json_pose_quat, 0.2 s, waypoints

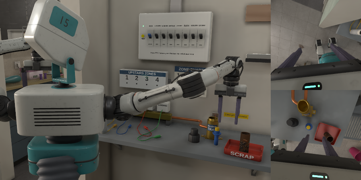R 81 -718 141, 0 -1 -100, -44 -90 1, 58. L 300 165 225, 0 0 -100, 0 -100 0, 128. Base. Camera -955 -214 501, 98 -8 -20, -8 -100 1
{"right": {"position": [0.081, -0.718, 0.141], "rotation": [0.003, 0.974, -0.227, -0.001], "gripper": 0.058}, "left": {"position": [0.300, 0.165, 0.225], "rotation": [0.000, -1.000, 0.000, 0.000], "gripper": 0.128}, "base": [0.000, 0.000, 0.000]}

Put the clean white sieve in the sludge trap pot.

{"right": {"position": [0.112, -0.672, 0.142], "rotation": [-0.002, 0.972, -0.234, 0.000]}, "base": [-0.001, 0.000, 0.000]}
